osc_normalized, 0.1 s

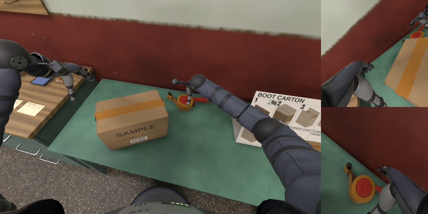R 668 -168 886, 1 0 -100, 99 -17 1, 96, tips 15 -29 114, 21 122 113, 3 122 115, -12 123 111, -28 117 93. L 503 315 1102, 0 -1 -100, -97 24 0, 96, tips 15 12 123, 21 -105 124, 4 -106 125, -13 -107 122, -28 -105 102. Base. Head 0 52. Camera 126 1 1462, 62 0 -79, 0 -100 0

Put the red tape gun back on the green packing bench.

[-0.104, -0.036, 0.087, -0.002, -0.006, 0.046, -1.00, 0.000, 0.000, 0.000, 0.000, 0.000, 0.000, 0.000, 0.000, 0.000, 0.000, 0.000, 0.000, 0.000, 0.000, 0.000, 0.000, 0.000, 0.000, 0.000, 0.000, 0.000, -1.00, 0.000, 0.000, 0.000, 0.000, 0.000, 0.000, 0.000, 0.000, 0.000, 0.000, 0.000, 0.000, 0.000, 0.000, 0.000, 0.000, 0.000, 0.000, 0.000, 0.000]
